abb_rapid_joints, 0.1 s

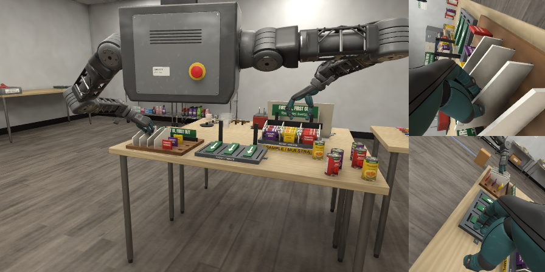R joints 50 98 -63 113 -53 65 102, 372 -398 237, 0 0 -100, 14 99 0, 49, tips 15 15 124, 21 79 126, 4 79 125, -13 79 122. L joints 25 52 -29 71 109 -60 -132, 589 391 76, 63 -12 -77, 18 98 0, 0, tips 15 -39 123, 24 -53 125, 6 -53 125, -10 -40 64. Torso joints 396. Base. Camera -834 -244 431, 95 21 -24, 21 -98 0
T_ROB_R: MoveAbsJ [50.4,97.9,-62.8,113.4,-53.1,64.5,102.4], vmax, fine, tool0;
T_ROB_R: g_MoveTo 48.5;
T_ROB_R: Set_thumb [14.8,15.1,124.3];
T_ROB_R: Set_index [20.6,78.7,125.6];
T_ROB_R: Set_middle [3.9,78.6,125.2];
T_ROB_R: Set_ring [-12.9,78.7,122.0];
T_ROB_L: MoveAbsJ [24.7,52.4,-28.9,70.9,109.1,-59.8,-132.0], vmax, fine, tool0;
T_ROB_L: g_MoveTo 0.0;
T_ROB_L: Set_thumb [15.4,-39.4,123.5];
T_ROB_L: Set_index [24.0,-53.2,125.2];
T_ROB_L: Set_middle [6.3,-53.4,124.7];
T_ROB_L: Set_ring [-10.0,-40.1,63.8];
Set_torso [396.2];
Set_base [0.0,0.0,0.0];

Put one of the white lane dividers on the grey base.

T_ROB_R: MoveAbsJ [50.4,97.8,-62.8,113.5,-53.1,64.5,102.4], vmax, fine, tool0;
T_ROB_R: g_MoveTo 48.6;
T_ROB_R: Set_thumb [14.7,15.2,124.3];
T_ROB_R: Set_index [20.6,78.5,125.6];
T_ROB_R: Set_middle [4.0,78.5,125.3];
T_ROB_R: Set_ring [-12.9,78.6,122.0];
T_ROB_L: MoveAbsJ [24.7,53.4,-28.5,72.6,109.1,-60.1,-130.4], vmax, fine, tool0;
T_ROB_L: g_MoveTo 0.1;
T_ROB_L: Set_thumb [21.4,-80.4,98.5];
T_ROB_L: Set_index [18.0,-31.2,113.2];
T_ROB_L: Set_middle [4.3,-32.4,111.7];
T_ROB_L: Set_ring [-10.0,-40.1,60.8];
